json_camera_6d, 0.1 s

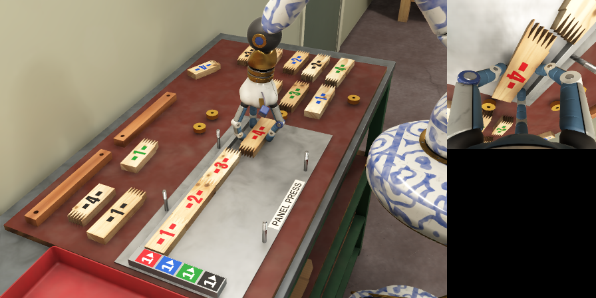R 76 -43 1237, -4 80 60, -90 -30 33, 54, tips 0 -37 147, 29 17 146, -29 17 146. Base. Camera 722, -3 -81 -58
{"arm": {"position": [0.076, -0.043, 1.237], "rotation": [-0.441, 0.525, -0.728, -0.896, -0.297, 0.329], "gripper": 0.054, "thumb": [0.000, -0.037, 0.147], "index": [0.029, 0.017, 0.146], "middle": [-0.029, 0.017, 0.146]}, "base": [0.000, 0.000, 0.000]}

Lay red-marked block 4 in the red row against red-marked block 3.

{"arm": {"position": [0.075, -0.043, 1.236], "rotation": [-0.441, 0.528, -0.726, -0.895, -0.324, 0.308], "gripper": 0.055, "thumb": [0.000, -0.038, 0.147], "index": [0.030, 0.018, 0.146], "middle": [-0.030, 0.018, 0.146]}, "base": [0.000, 0.000, 0.000]}
